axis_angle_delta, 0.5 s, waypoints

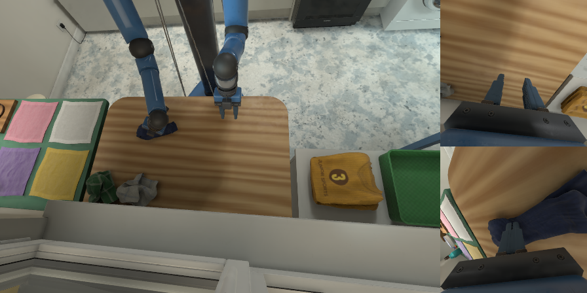R 456 -205 161, -12 -56 -82, 16 80 -57, 2. L 445 200 319, 24 -1 -97, 1 100 0, 41. Base. Camera 812 276 1028, -31 -14 -94, -8 99 -12

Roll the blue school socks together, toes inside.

right position: 0.0 -0.3 0.6; rotation: 0.92 -0.39 0.00 2.3; gripper: 0.6
base: 0.0 0.0 0.0
